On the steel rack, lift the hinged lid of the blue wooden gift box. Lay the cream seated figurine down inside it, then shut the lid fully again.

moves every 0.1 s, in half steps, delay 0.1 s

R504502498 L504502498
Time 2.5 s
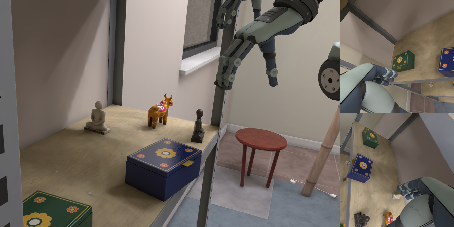C519 R545508464499600501407500463081t513490603i518589604m503590605r489590602e605462428 L532525382500600501593500537080t513510603i518411604m503411605r489410602e610470351

R504506498 L504508498
R504520498e494516506 L504522498e496520506
R504538500e494534506 L504536498e496538506
R504548500e494542504 L504548498e496546506
R502548498e494540504 L504548498e496544506
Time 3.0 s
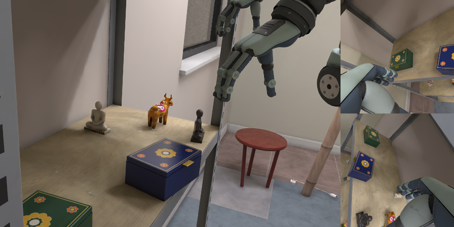C519 R545515464500600501407500463081t513490603i518589604m503590605r489590602e605468428 L532532382500600501593500537080t513510603i518411604m503411605r489410602e610477351

R504544498e494540504 L504544498e496542506
R506536498e496538506 L504536498e498542508
R504522498e500534510 L506524498e500536510
hold
R504502500
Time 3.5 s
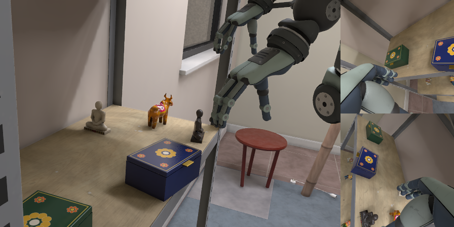C519 R545523464500600501407500463081t513490603i518589604m503590605r489590602e605477428 L532540382500600501593500537080t513510603i518411604m503411605r489410602e610486351

hold
hold
hold
R498510496502496502500t500503501i500497501m500497500r500497500 L502506498500502504500t500497501i500503501m500503500r500503500
R490520494504492504500t500506501i500494501m500493500r500493500e490500502 L500512496500506508500t500494501i500506501m500507500r500507500
R474534488508486508500t500509501i500491501m500491500r500491500e482500500 L496520492502512514500t500491501i500509501m500509500r500509500
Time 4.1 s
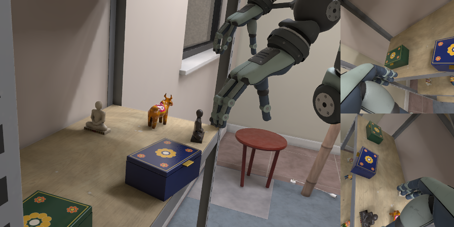C519 R544524464499600502408499461081t513491604i518587605m503588605r489588602e605477428 L532541382498600501593502536080t513509604i518413605m503412605r490412602e610486349

R460548482510480510500t500510500i500490500m500490500r500490500 L494526490502518520500t500490500i500510500m500510500r500510500
R450560478514474512500t500511500i500490500m500489500r500490500 L492532488502520524500t500489500i500510500m500511500r500510500
R444568478516470514500t500511500i500490500m500489500r500489500e456506508 L490538488504524526500t500489500i500510500m500511500r500511500
R442570480516470514500t500511500i500490500m500489500r500489500e454506514 L490538490504526528500t500489500i500510500m500511500r500511500
R444568480516468514500t500505500i500498500m500499500r500495500e440514510 L492538490502524528500t500496500i500501500m500501500r500506500
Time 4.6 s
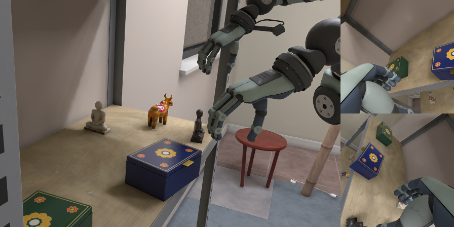C519 R529539459487598511420496440051t513507605i518571606m503571605r490571602e594479427 L528549380478597505596521518051t513493605i518429606m503429605r490428602e610488334

R444568480516468516500t501516498i500493499m500496499r500495500e430520508 L490538490502524528500t501485498i500507499m500503499r500505500
R442570480516470516500t500501500i500498500m500497500r500498500 L488538490504526530500t500499500i500503500m500503500r500502500
R440570480516470514500t500501500m500499500r500498500 L488540488504526530500t500498500i500505500m500505500r500503500
R438564484514470514500t499496500i500499500m500498500 L490540486504524528500t500499500m500501500
R432550496512474512500i500499500m500498500 L492538494504524528500t501484497i500509498m500503499
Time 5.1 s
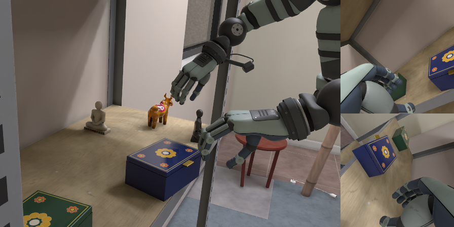C519 R511558454469593519442497419039t513515604i518566605m503567605r490566602e576485430 L523559377455588516588546496037t513485604i518436605m504435605r490435602e606498318

R426536508510480510500t500499500 L494536504504526530500t499500500i500501500m500501500
R420518524506488508500 L496530522504526530500t499505501i500498501m500501501
R412504534502492504500 L502526540504524530500i500496501
R408496542502496502500 L506522558502524530500
R408494544502498502500 L508520570502526530500
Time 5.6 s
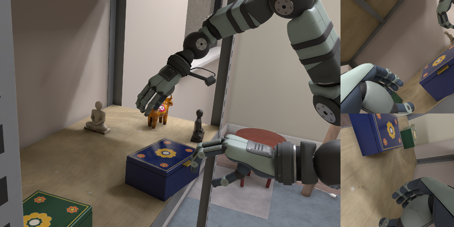C519 R487564460461590520454499411038t513514604i518565605m503565605r490565602e560494444 L521567383438572530570569480035t512484605i518437606m504436606r490436602e598516309

R414492540502496504500 L510516570504524528500
R422492534 L510514562504522526500
R442492524 L510510546502516520500
R464494516 L508506530502510514500
R486496506502498502500 L506504514502506508500
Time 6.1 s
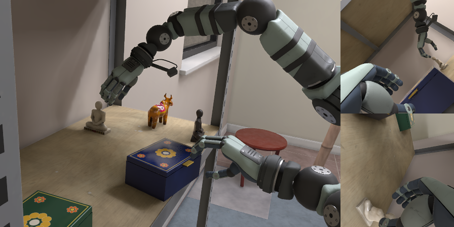C519 R466562469459589520456500410038t513514604i518565605m503564605r490565602e551505460 L522570400430557544549582470036t512485605i518437606m504436606r490436602e587529316

hold
R504500496
hold
L504500500
hold
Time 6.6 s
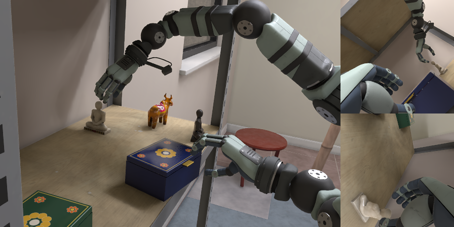C519 R464561470459589520457500410038t513514604i518565605m503564605r490565602e551505461 L522570401430555545546583470036t512485605i518437606m504436606r490436602e587530316

hold
hold
R508500496 L506502498
R510500496 L508504496
R510500496
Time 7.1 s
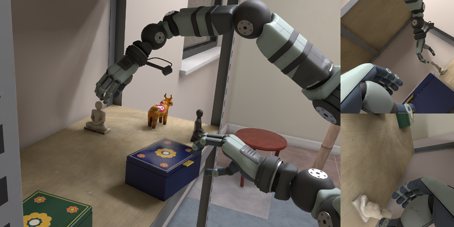C519 R465561470459589520457500410038t513514604i518565605m503564605r490565602e551505460 L523570401430555545546583470036t512485605i518437606m504436606r490436602e587530316

hold
hold
hold
R500506498 L498502502
R496512498 L492504502
R488524498 L482508506
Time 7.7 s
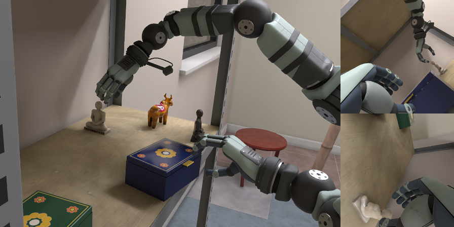C519 R464562470459589520457500410038t513514604i518565605m503565605r490565602e551506460 L522570401430555545546583470036t512485605i518437606m504436606r490436602e586530317

R482530498t500501500i500498500m500499500r500498500 L474510510
R482534500t500504500i500495500m500495500r500495500 L472508510
R484534502i500495500r500495500 L476502508
R490530502t500504500i500495500m500495500r500495500 L486492506500498500500
R496524502t500504500i500495500m500495500r500495500 L496482504
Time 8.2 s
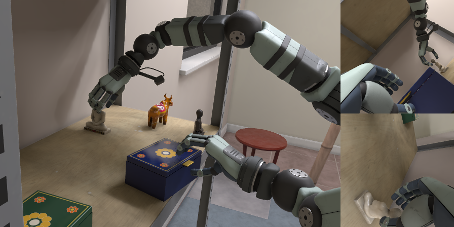C519 R459571470459589520457500410031t513517604i518560605m503560605r490561602e546514463 L515572404430555545547583470036t512485605i518437606m504436606r490436602e584531321

R498518502t500504500i500495500m500495500r500495500 L500472502500498500500
R500514502t500504500i500495500m500495500r500495500 L498466502498498498500
R502508498t500504500i500495500m500495500r500495500 L494460506498498498500e510470500
R504506498t500504500i500494500m500495500r500495500 L490452508498496498500e510470504
Rt500504500i500494500m500495500r500494500 L484450512498496498500
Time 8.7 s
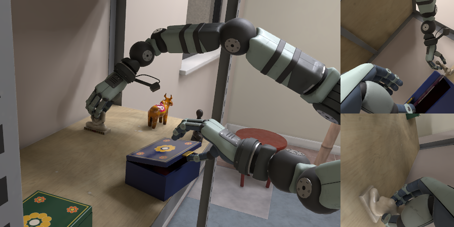C519 R457574471459589520457500410017t513522604i518552606m504552605r490553602e545517465 L512562406430557543548582470036t512485605i518437606m504436606r490436602e587523321

Rt500499500i500499500m500495500r500494500 L476448518498496498500
Rm500495500r500494500 L468450524498496498500
Rt501508498i500494498m500499499r500495500 L464454526498494498500
Rt502523493i499486495m500497497 L460462530498494498500
R506500496t504534486i499481492m500493496r501495498 L454468532498496496500
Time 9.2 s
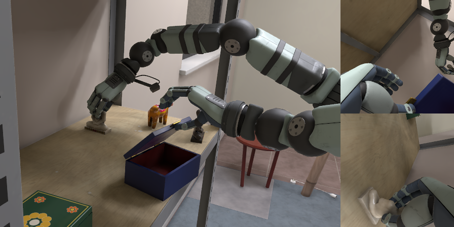C519 R457574471459589520457500410014t513522604i518549605m503548605r489545603e545517465 L503549412429559539552581471036t512485605i518437606m504436606r490436602e587516329

R510492494498498500500t504535484i499480491m500492496r501493497 L454478532498496496500
R516484490i500479490m501491496 L454486532500496498500
R534474482498500502500i500477489r500496498 L460496530500496500500
R552464468496502504500t502532484 L466500526498496500500
R574458458494502504500 L476500518498496498500
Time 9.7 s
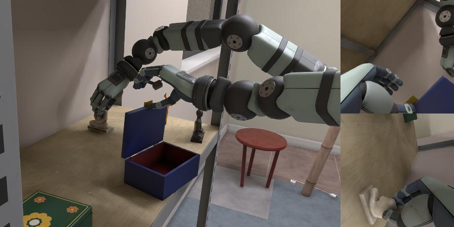C519 R461570469458589518457498410010t514526604i518550606m504548605r489542602e549508459 L490545421430562536555579472036t512485605i518437606m504436606r490436602e582519343

R588460452492502504500 L486500510
R592462450492502504500 L504498498e494510508
R592464450492502502500e548450442 L522494484e502498482
R592464450492502502500e558450454 L536494462500500500500e510484458
R594464448492502504500e572448468 L544500444498504498500i500499500r500499500e518480442
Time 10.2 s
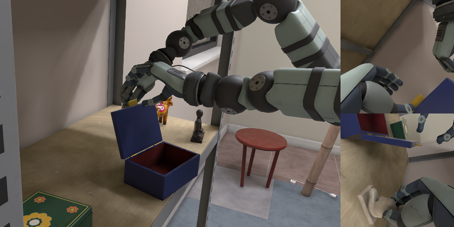C519 R484560456455588513455490411010t514526604i518550606m504548605r489543602e565490442 L489544421430563534556578472036t512485605i518437606m504436606r490436602e583518340

R594466448492502504500 L540516428496508494500t500504500i500495500m500496500r500496500e522488430
R592466450492502502500 L534530416494512492500t500507500i500492500m500493500r500493500e522500426
R588466448490500502500 L526544408494516490500t500509500i500491500m500491500r500491500
R582472446488500504500 L522550408494516490500
R560484442486504506500t501532484r501496498 L520550410494516490500
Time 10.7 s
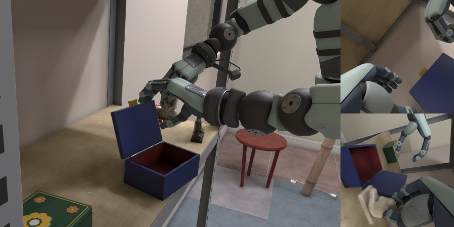C519 R508550441451587506455480413010t514526604i518550606m504548605r489543602e587480431 L498551399438569538558573463051t512492605i518428606m503428606r490428602e590518319

R532498436482504508500 L520544418494514490500
R500518428476504510500e498502496 L516536434494512492500
R476532424472506514500e468508502 L512526454496508494500
R464538424470508516500 L506516476
R464538428472506514500e438526498 L504508490
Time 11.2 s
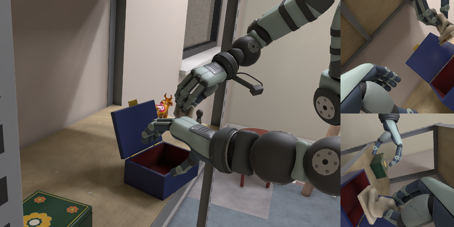C519 R510553422442581490454458422010t514526604i518549606m504548605r489543602e585482427 L502560381447575540559566454055t512495605i518427606m503426606r490426602e596520308

R472530442478504512500e452520510
R484520460484504508500e464516508
R494510478492502504500
R500504490496500502500 L504498500500502500500
Rt500532484i498477489r501495498
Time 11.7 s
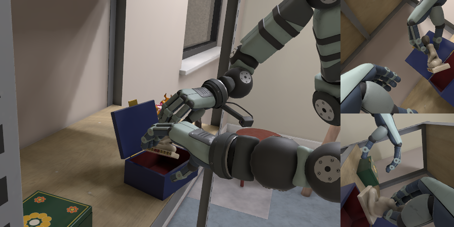C519 R503558409436574480455443432010t514526604i518549606m504548605r489543602e577485428 L502561381447575540559566453055t512495605i518427606m503426606r490426602e596520308

R504500500500500502500
hold
hold
hold
hold
R502502502
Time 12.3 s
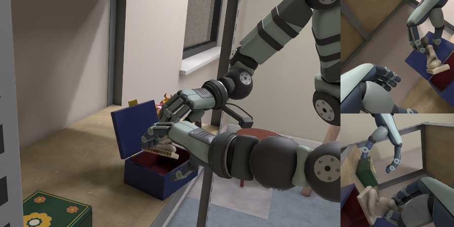C519 R503558409436574479456442432010t512526604i517549606m504548605r489544603e576485428 L502561381448575541558566453055t512495605i518427606m503426606r490426602e596521308

hold
hold
R504500500r502493497
hold
hold
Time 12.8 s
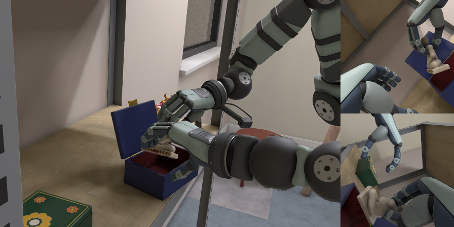C519 R503558410436574479456442432010t512526604i517549606m504548605r490544603e576485429 L502561381448575541558566453055t512495605i518427606m503426606r490426602e596521308

R504508498500502504500
R502518496500504508500
R502532496500506510500
R502542494500508514500e450528522
R502546492500508512500e442532538
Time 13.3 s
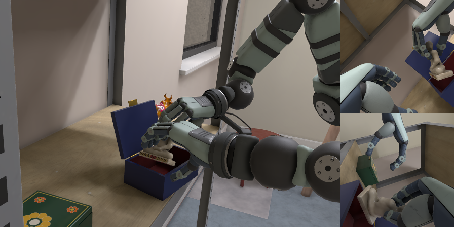C519 R502564408429568482457438434010t512526604i517549606m504548605r490544603e568490431 L502561381448575541558566453055t512495605i518427606m503426606r490426602e596521308

R500546494502506508500e444536544
R500538494e458528532
R502528494e476518516
R506516494502498498500e496506500
R508510496502498494500t501524490i499482492m500494497r500495498
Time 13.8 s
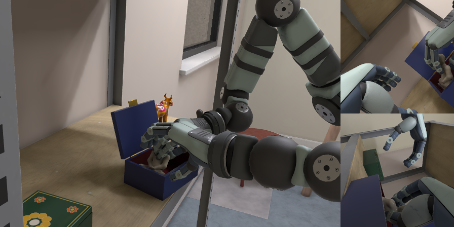C519 R501573407427567485457438434010t512526604i517549606m504548605r490544603e559496439 L502561381448575541558566453055t512495605i518427606m503426606r490426602e596521308

R508506500502496490500t500509498i500494498m500498499r500498499
R510506504502492484500t500501500i498501500m500501500r500500499
R514510506504490476500t501500500i496502500r500502500
R514512506506490470500t501500500i499501500m500501500
R512508504506488468500t500499500i499501500m500501500r500503501
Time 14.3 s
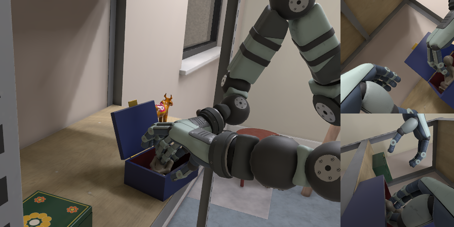C519 R504575408441579482452449429014t513524605i518551606m504549605r490544602e566490435 L502561381448575541558566453055t512495605i518427606m503426606r490426602e596521308

R512504502504488470500t500498499i499502499m500503500r501504500 L502500500
R512496504504490474500t500495499i499507499m500507500r501508500 L498494510498500500500
R510488506504494480500t500492499i500510499m500510500r500513500 L490484522498502498500t500501500i500499500m500499500r500499500
R512472506502496490500t500491500i500511500m500512500r499515500 L478470542496506496500
R514460512500498496500t500500501i501501500m499503500r499506500 L468460560496508494500
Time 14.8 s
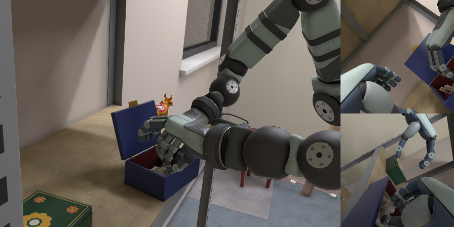C519 R506572409461590482448462423032t513516604i517561605m504559605r490558603e573486434 L499557386450577540558564450057t512495605i518426606m503426606r490425602e593518314

R518456530t500500501i500501500m499503500r499505500 L466458574496508494500e462494576
R520452548t500497500i500503500m500504500r500505500 L466464584496508494500e460502586
R524454568t500492500i500508500m500509500r500509500e530480534 L472478592496506496500e462508592
R526460582t500490500i500510500m500510500r500510500e518490520 L482490596
R526466578t500489500i500511500m500511500r500511500e508496514 L490498586500502500500
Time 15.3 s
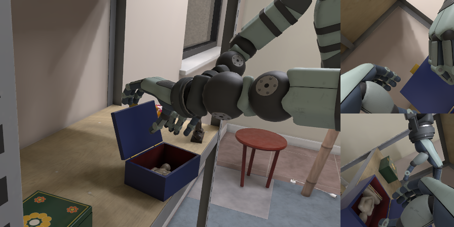C519 R512560425462590482448462423047t513509605i518568605m503569605r490569603e582480441 L490550410457580541558559445057t512495605i518426606m503426606r489425602e584518336

R522472562t500489500i500511500m500511500r500511499e508496524 L494502568500500500500
R514482538t500488500i500511500m500511500r500511499 L498504542
R510492520t500489499i500508500m500511500r500511500 L502504522
R506498506t500491498i500509499m500510500 L504502506
Rm500507500r500506500
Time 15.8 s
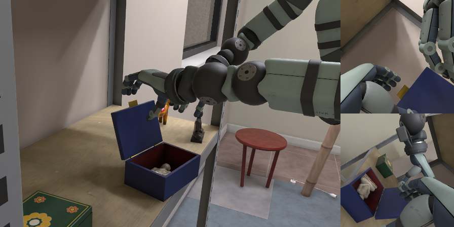C519 R515555435462591482448463423081t512493604i518585605m503586605r489586602e585478446 L489550422457581541558559445057t512495605i518426606m503426606r490425602e582520346

Ri500504499r500504500
hold
L504500500
R504500500
hold
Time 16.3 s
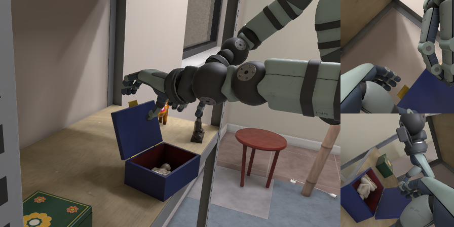C519 R515555435462591482448463423081t512490603i518589604m503590605r489590602e585478446 L488550422457580541558559445057t512495605i518426606m503426606r490425602e582520346

hold
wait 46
R504502500
R510502506 L504506500
R518504514 L500514500
R530506526 L500524500
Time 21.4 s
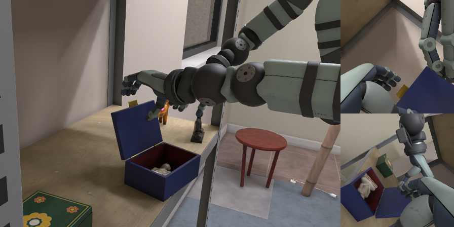C519 R516556437462591482448463423081t512490603i518589604m503590605r489590602e586478447 L488551422457580541558559445057t512495605i518426606m503426606r490425602e581521346

R540510534 L502530500
R540510534 L510528496
R534508528 L518522490502498502500
R522504516 L526508482504498504500
R510502506 L534498476506500506500i500499500m500502500r500502500
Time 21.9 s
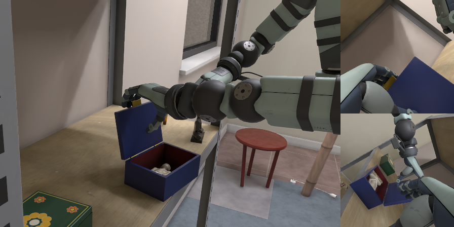C519 R524558445462591482448463423081t512490603i518589604m503590605r489590602e589477454 L490557421455579541558561446057t512495605i518425606m503426606r490425602e581522342

L540492472506500508500t500497500m500505500r500505500
L542490474508498508500t500493500
L546492474510496512500t500497500m500505500r500505500
L550498472512492514500t500497500m500505500r500505500
L550508472514488516500t500497500e510514452
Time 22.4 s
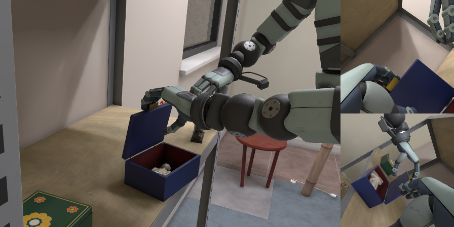C519 R525558445462591482448463423081t512490603i518589604m503590605r489590602e589477455 L501555413446571546553571454050t512491605i518424606m504432606r490432602e586519328

L548518472514486516500
L544526472512488514500i500502500m500502499
L538530474510488512500t501487498i500509500m500504499
L532530480506490510500t500499500i500502500m500499500
L526528484504494508500t500502500i500503500m500498500
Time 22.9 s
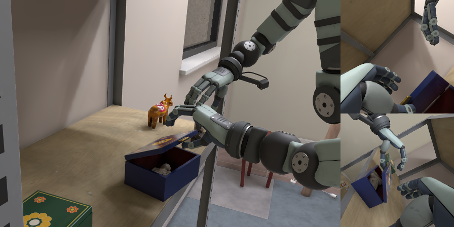C519 R524558445462591482448463423081t512490603i518589604m503590605r489590602e589477455 L511561406432558545548581468037t513482604i518430606m504436605r490434602e587526319

L518526490504496506500i500504500
L514528494t500502500
L510528496502498502500
L508522496502498504500
L506518498
